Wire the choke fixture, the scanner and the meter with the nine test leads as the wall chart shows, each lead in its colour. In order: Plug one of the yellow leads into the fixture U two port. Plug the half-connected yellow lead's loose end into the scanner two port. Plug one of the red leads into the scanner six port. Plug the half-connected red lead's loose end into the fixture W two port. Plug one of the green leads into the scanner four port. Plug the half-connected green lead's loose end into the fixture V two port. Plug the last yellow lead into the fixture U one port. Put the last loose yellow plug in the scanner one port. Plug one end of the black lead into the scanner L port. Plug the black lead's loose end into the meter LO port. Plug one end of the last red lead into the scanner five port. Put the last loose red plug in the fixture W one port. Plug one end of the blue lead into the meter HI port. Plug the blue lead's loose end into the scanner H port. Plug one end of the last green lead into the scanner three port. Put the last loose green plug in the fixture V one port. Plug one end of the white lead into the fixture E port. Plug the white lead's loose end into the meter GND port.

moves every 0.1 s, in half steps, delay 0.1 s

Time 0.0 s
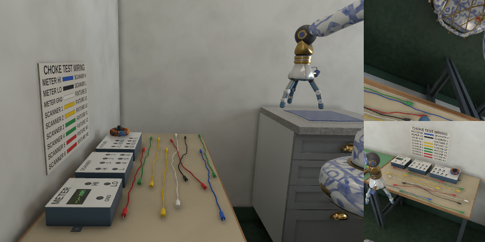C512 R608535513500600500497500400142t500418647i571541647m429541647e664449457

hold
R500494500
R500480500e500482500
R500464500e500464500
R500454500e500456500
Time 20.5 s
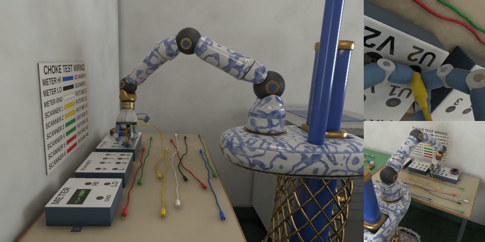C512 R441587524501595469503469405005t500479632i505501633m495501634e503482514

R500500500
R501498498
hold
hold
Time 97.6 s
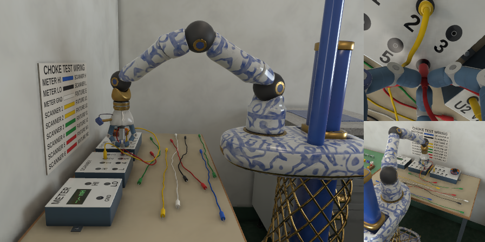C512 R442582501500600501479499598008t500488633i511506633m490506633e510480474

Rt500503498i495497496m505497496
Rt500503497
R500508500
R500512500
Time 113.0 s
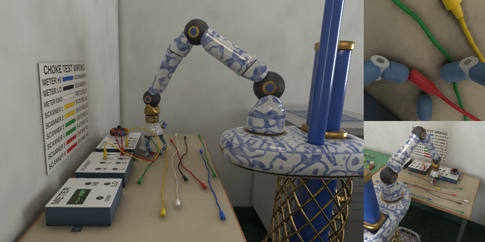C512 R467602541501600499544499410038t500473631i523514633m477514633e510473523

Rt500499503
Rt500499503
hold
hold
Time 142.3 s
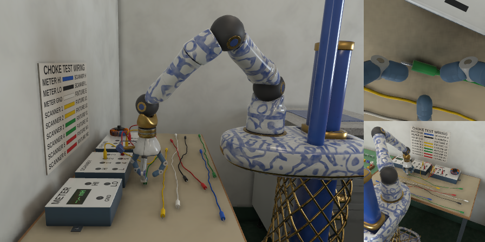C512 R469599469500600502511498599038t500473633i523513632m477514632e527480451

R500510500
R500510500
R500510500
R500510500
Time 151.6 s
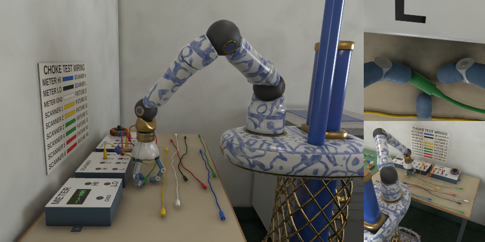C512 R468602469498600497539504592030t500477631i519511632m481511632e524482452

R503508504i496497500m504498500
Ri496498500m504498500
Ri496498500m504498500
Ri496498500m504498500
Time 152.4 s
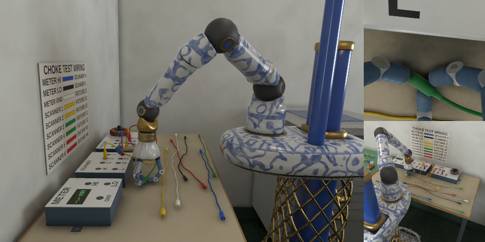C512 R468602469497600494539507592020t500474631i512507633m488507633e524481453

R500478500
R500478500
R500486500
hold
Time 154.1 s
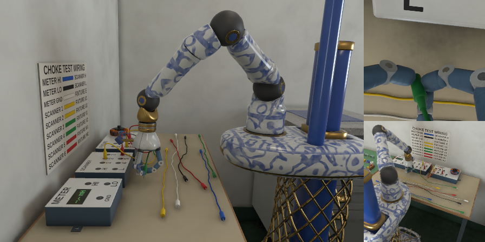C512 R468594469497600495539506592006t500481632i506502629m494504630e528476454

hold
R500498500t500510494i487494490m512492489
R500488500t500508495i489495491m510493491
R501474503t500507496i491496493m509494492
R503452504t500506496m508494493
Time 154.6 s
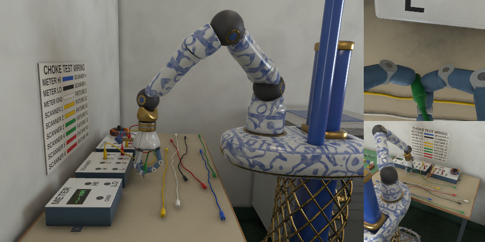C512 R468592469497600494539506592006t500481632i506502629m494504630e529474454

R503432504t500506497i493497494m507495494
R502412505504500497500i492497494
R499400506509500496500t500507496i492497493m508494493e542470497
R488394510513502496500i491496492m509494492
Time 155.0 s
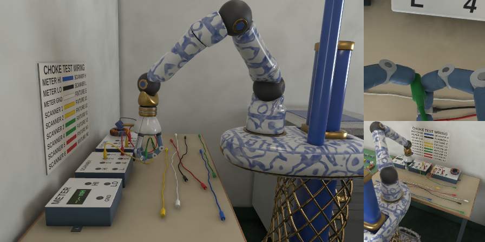C512 R468576470497600496539505592006t500480632i506502629m494504630e537466455

R473400513514502494500
R448420523516500495500m509495493
R425448534516500495500
R413490535517502493500
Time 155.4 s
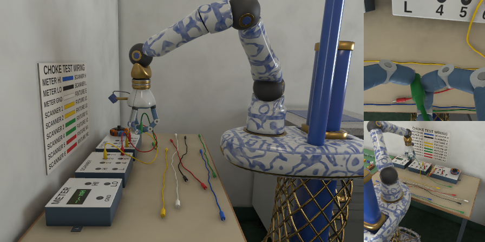C512 R460556475500600507539493592006t500480632i506501629m494504630e534467456

R413530535516502495500
R436568526514500498500
R461592514512500499500
R481592506507500499500e471564487
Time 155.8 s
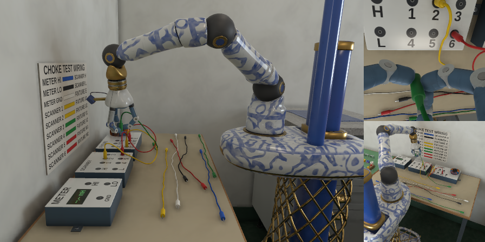C512 R445565481505598518539481590006t500480632i506501629m494504630e519484457

R494580504
R500556500502498501500
R500532500
R500516500t500505497i492497493m506496495
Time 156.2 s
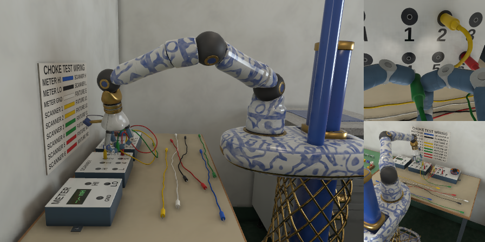C512 R443580482506598521539478590006t500480632i506501629m494504630e516491456

Rt500504498i494498495m505497497
hold
hold
Rt500507498i491497495m507495497
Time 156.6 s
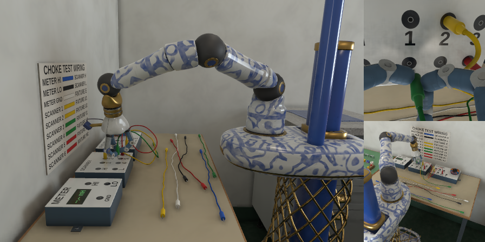C512 R443581482505598521539479590006t500480633i506501629m494504630e516491456

R501502498
R501506498498500499500
R501510498
R501510498496502498500i491496493m507495495
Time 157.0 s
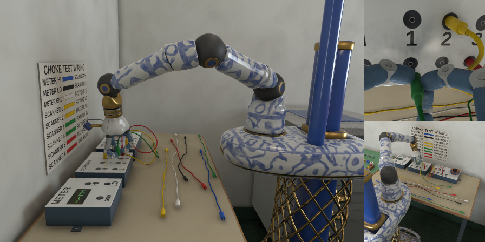C512 R443582482506598520539479590006t500480634i506501630m494504631e515492456

R501510498
R501510498498500499500
R501510498
R500508500
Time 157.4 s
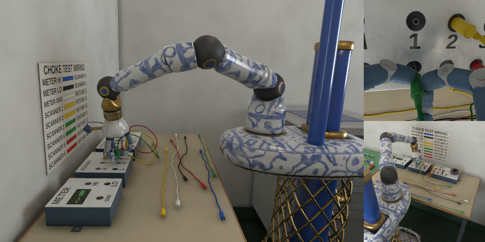C512 R444585481507598519539480590006t500480634i506501630m494504631e515493456

R499508502
R500508500
R500508500i490496492
R500510500t500508496i489496491m509494494
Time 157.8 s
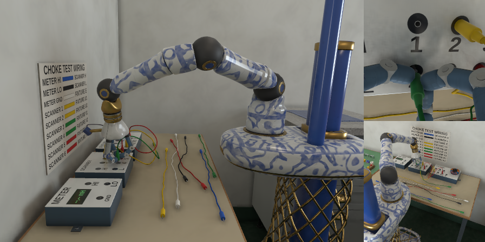C512 R444586481507598519539480590006t500480634i506501630m494504631e514494456

R500512500t500508495i488495489m510494492
R502512501t500511493i488496492m511492491
R502512501m511492492
R502512501
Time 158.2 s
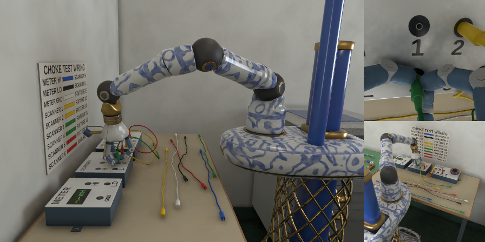C512 R443588481507598518539480590005t500482632i506501630m495505631e514495456

R502512501
R500500500i488495492
Rt500509496
hold
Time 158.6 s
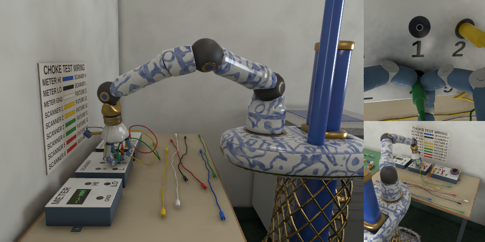C512 R443588481507598518539481590004t500482632i506501631m495505631e514495456

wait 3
Rm511491491
R502500501t500508496i492497494m507493493
Rt500502499i502503499m497499498
Rt500498500i510508501m489504500
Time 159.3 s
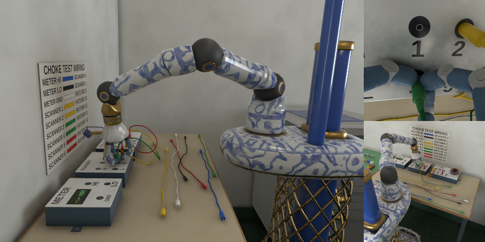C512 R443588481507598518539480590005t500482632i506501631m495505632e514495456

Rt500497501i512509502m487505501
Rt500497501i512507502m487504502
Rt500498501i508505501m493503501
Rm498501500
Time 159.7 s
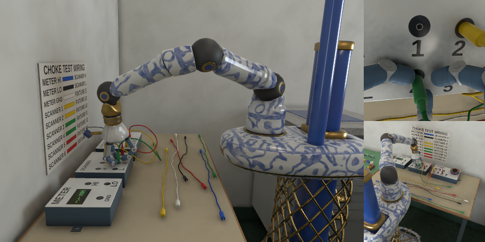C512 R444588481507598519539480590024t500479633i517510632m482510632e514495456

Rm501500500
hold
Rt500501500
R502496496495500502500i500500501
R504494493489500504500
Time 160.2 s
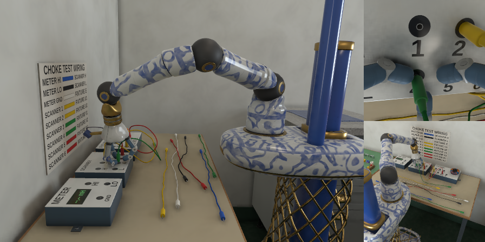C512 R444588481507598518539481590027t500479633i520511632m482510633e514494457

R504488493484500505500i499500501
R502480496481500506500
R501476498484500505500i498500500
R500478500486500506500t500501500i498499499m501499500
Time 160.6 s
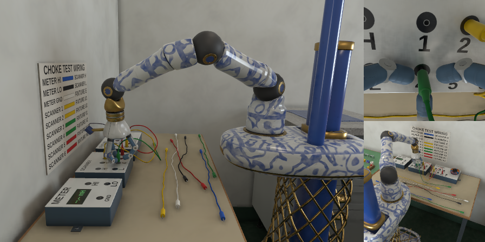C512 R444585479502600506539493592026t500480633i519511633m482510633e515487460

R500486500489500504500t500505500i495497499m504497500
hold
Rt500505500i496497500m504498500
Rt500504500i496497500m505498500
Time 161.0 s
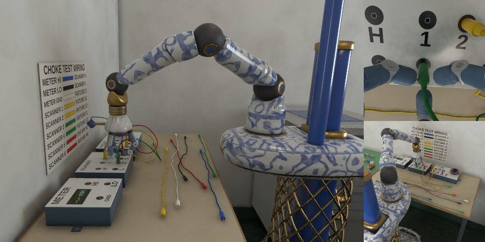C512 R444583479500600500539499592017t500484633i515509633m485508633e515484461

Rt500504500i496497500m504498500
Rt500504500i495497500m504498500
Rt500499500i495497500m504497500
Ri500500499m504497500
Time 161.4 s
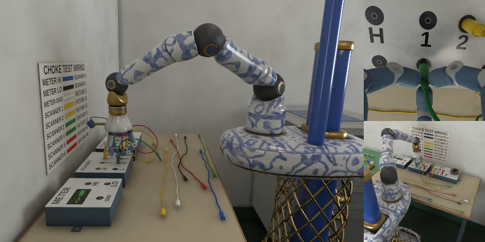C512 R444582479500600501539499592009t500488633i511507633m490506633e515484461

Rt500502498i497498498m502499498
R500502500t500509495i491495493m508496493
R500506500t500512493i486493490m511494490
R500508500
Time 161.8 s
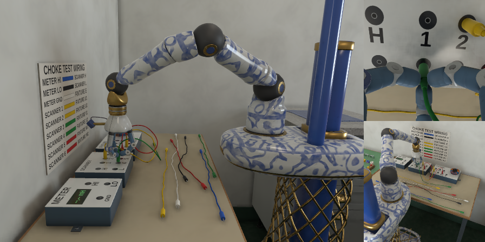C512 R444583479500600501539499592007t500488632i511506633m491505632e515484461

R500512500t500511493i486491489m512493490
R500516500t500512492i484490487m514492488
R502518501t500513491i483489486m515491487
R502520501
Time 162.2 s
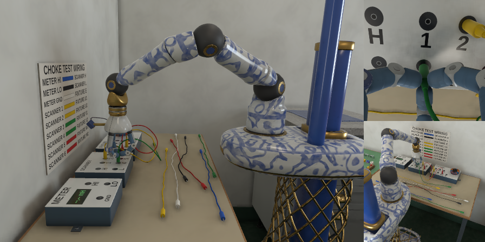C512 R444583479500600500539500592007t500488632i511506632m491505632e515484461

R502518501
R502520501
R502522501
hold
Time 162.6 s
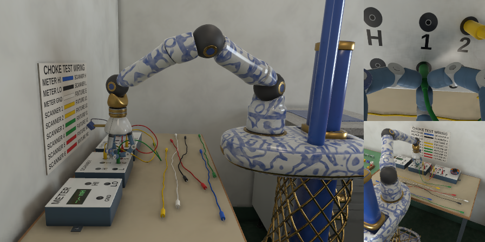C512 R444584479500600500539500592007t500488632i511506632m491505631e515485461

hold
R502518501t500509495i489493492m510494493
R502514501t500502499i498499499m502499499
R502512501t500499500i501500500m499500500
R502510501t500498500i501501500m499501500
R502506501t500497501i502501501m498501501
